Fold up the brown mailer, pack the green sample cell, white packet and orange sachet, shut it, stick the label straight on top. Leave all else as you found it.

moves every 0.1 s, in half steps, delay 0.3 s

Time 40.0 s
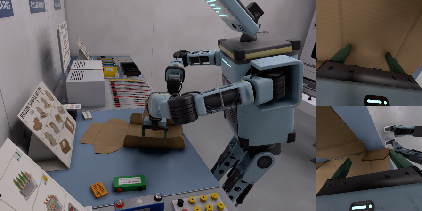C523 R527645543501600500600499496110e543573616 L502659498500600500600500496100e525579431

R442486503500500504488
R448494501 L504522498500502500500
R456502498500500504477
R462512498
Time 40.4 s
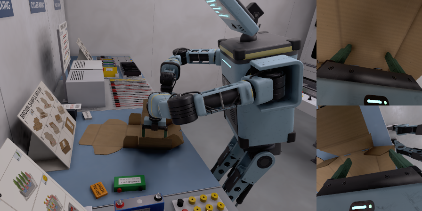C523 R517639543501600500600499496110e541568614 L502659498500600500600500496099e525579431

R468518500500502504489 L504504492500502500491
R474522501 L503472484
R482520501500500504500 L503434476498502500484
L503402476e496440464
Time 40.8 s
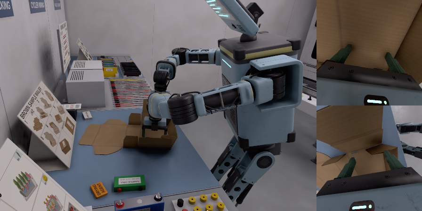C523 R509639542501600501600499496077e539567611 L502659498500600501600500496099e525579431

L513402479500500500494e498440466
L523408489e501446472
L546430500500500500500
L573460508
